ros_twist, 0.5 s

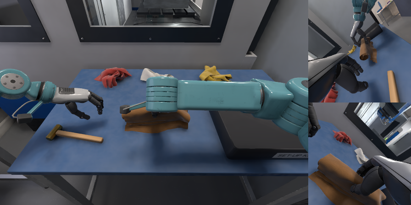R 561 -2 91, 16 0 -99, 99 0 16, 28, tips 14 21 125, 22 63 126, 5 64 127. L 549 218 77, 10 -23 -97, -41 88 -25, 30, tips 15 -24 124, 21 -69 126, 4 -69 126. Base. Head 0 43. Camera 200 0 456, 73 0 -68, 0 -100 0

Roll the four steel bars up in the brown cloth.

right_twist: {linear: {x: 0.003, y: 0.000, z: 0.002}, angular: {x: 0.00, y: -0.01, z: 0.00}}
right_gripper: {position: 0.013}
right_thumb: {thumb_x: 0.000, thumb_y: 0.000, thumb_z: 0.000}
right_index: {index_x: 0.000, index_y: 0.000, index_z: 0.000}
right_middle: {middle_x: 0.000, middle_y: 0.000, middle_z: 0.000}
left_twist: {linear: {x: 0.000, y: 0.000, z: 0.000}, angular: {x: 0.00, y: 0.00, z: 0.00}}
left_gripper: {position: 0.030}
left_thumb: {thumb_x: 0.000, thumb_y: 0.000, thumb_z: 0.000}
left_index: {index_x: 0.000, index_y: 0.000, index_z: 0.000}
left_middle: {middle_x: 0.000, middle_y: 0.000, middle_z: 0.000}
cmd_vel: {linear: {x: 0.000, y: 0.000}, angular: {z: 0.000}}
head: {pan: 0.00, tilt: 0.00}
